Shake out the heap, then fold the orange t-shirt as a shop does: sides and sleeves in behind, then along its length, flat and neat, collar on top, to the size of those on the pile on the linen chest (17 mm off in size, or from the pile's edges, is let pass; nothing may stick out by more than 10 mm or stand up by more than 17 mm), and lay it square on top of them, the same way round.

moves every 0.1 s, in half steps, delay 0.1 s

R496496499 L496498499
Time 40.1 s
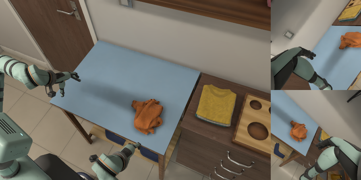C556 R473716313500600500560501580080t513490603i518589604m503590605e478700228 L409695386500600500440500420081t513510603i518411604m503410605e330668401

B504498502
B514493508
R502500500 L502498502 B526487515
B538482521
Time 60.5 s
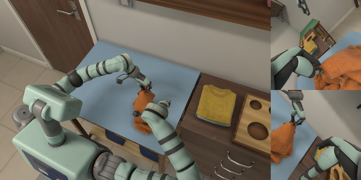C556 R508716358500600500546501589080t513490603i518589604m503590605e527700275 L491740406507600498407507537000t513470605i518458606m504460605e399724419

hold
hold
hold
hold
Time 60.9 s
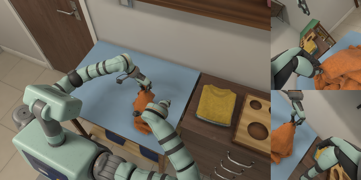C556 R508716358500600500546501589080t513490603i518589604m503590605e527700275 L491740406507600498407507537000t513470605i518458606m504460605e399724419

hold
hold
hold
hold
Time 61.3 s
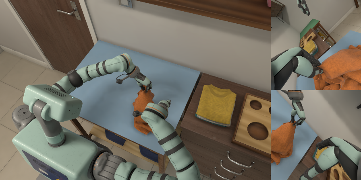C556 R508716358500600500546501589080t513490603i518589604m503590605e527700275 L491740406507600498407507537000t513470605i518458606m504460605e399724419

hold
hold
hold
hold
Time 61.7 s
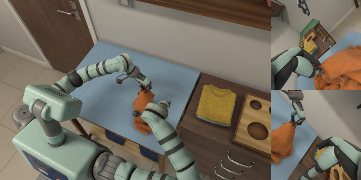C556 R508716358500600500546501589080t513490603i518589604m503590605e527700275 L491740406507600498407507537000t513470605i518458606m504460605e399724419

hold
hold
hold
hold
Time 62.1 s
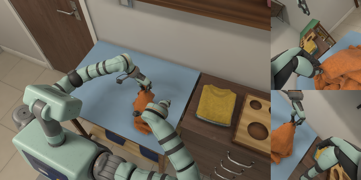C556 R508716358500600500546501589080t513490603i518589604m503590605e527700275 L491740406507600498407507537000t513470605i518458606m504460605e399724419

L492484501500498498500
L488472502499496496500
L482462502499494496500
L477456503497492494500
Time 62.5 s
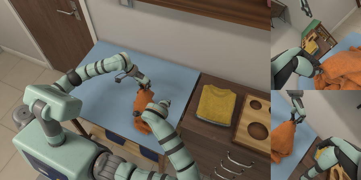C556 R508716358499600500546501589080t513490603i518589604m503590605e527700275 L489735406509600497407510534000t513470605i518458606m504460605e397722420

L473446504497490492500
L469438506497490492500
L467434506497490490500
L467432506497488490500
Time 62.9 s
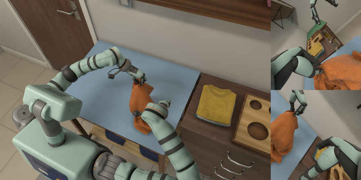C556 R508716358499600500546501589080t513490603i518589604m503590605e527700275 L484725408515599496405516528000t513470605i518458606m504460605e392719424

L465430505495488489500
L463432505495488489500
L463432507498488488500
L463432507500488486500
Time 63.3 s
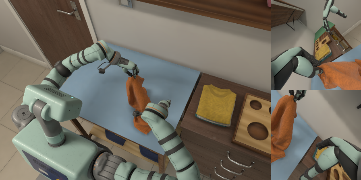C556 R508716358499600500546501589080t513490603i518589604m503590605e527700275 L476708409526597496405526517000t512470605i518458606m504460605e383712428

L461434505500488484500
L461434505498488484500
L461432505498488482500
L461434505500488482500
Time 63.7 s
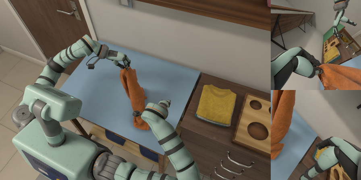C556 R508716358499600500546501589080t513490603i518589604m503590605e527700275 L469696411536593498407536509000t512470605i518458606m504460605e377708430

L459434505500486482500
L459434505500486482500
L459436507500488482500
L459436507500488482500
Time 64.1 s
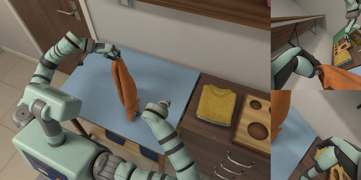C556 R508716358499600500546501589080t513490603i518589604m503590605e527700275 L460680413550586504414551499000t512470605i518458606m504460605e368702432

L457436504500486482500e473488502
L457436504500488482500
L459438505500488482500
L459442505500488484500
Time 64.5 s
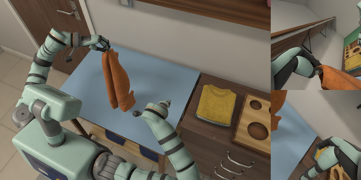C556 R508716358499600500546501589080t513490603i518589604m503590605e527700275 L453668414560580509421561492000t512470605i518458606m504460605e363700432

L463450503500490486500
L469458502500492486500
L475466503501492490500
L482472502501494492500
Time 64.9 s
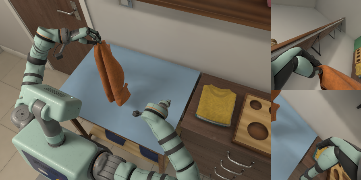C556 R508716358499600500546501589080t513490603i518589604m503590605e527700275 L446657415567573513429569486000t512469605i518458606m504460605e357696432

L488484500
hold
hold
hold
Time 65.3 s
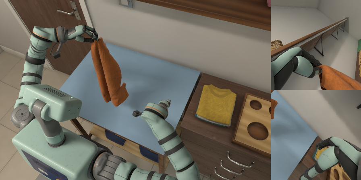C556 R508716358500600500546501589080t513490603i518589604m503590605e527700275 L445655416569571515431571485000t512469604i518458606m504460605e356695432

hold
hold
hold
hold
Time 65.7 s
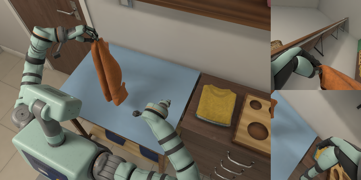C556 R508716358500600500546501589080t513490603i518589604m503590605e527700275 L445655416569571515431570485000t512469604i518458606m504460605e356695432

hold
hold
hold
hold
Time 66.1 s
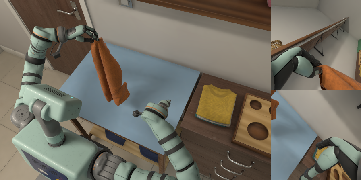C556 R508716358500600500546501589080t513490603i518589604m503590605e527700275 L445655416569571515431570485000t512469604i518458606m504460605e356695432

hold
hold
hold
hold
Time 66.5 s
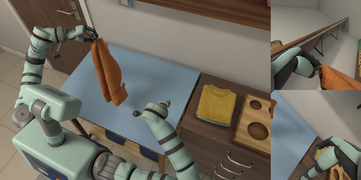C556 R508716358500600500546501589080t513490603i518589604m503590605e527700275 L445655416569571515431570485000t512469604i518458606m504460605e356695432

hold
hold
hold
hold
